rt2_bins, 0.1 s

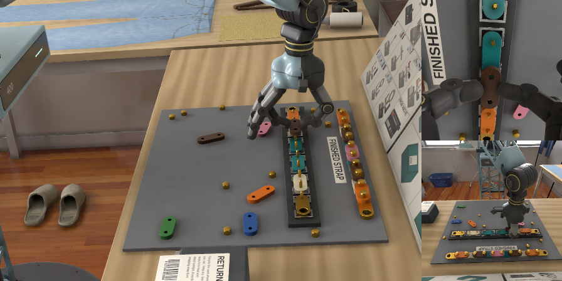R 753 62 814, -8 0 -100, -100 -1 8, 18, tips 0 -23 158, 30 95 176, 0 18 160, -30 95 177. Camera 714 -1305 1512, -10 88 -47, 99 6 -9

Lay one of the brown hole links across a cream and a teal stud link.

0 128 128 124 128 128 128 249 128 128 128 128 128 128 128 128 128 128 128 128
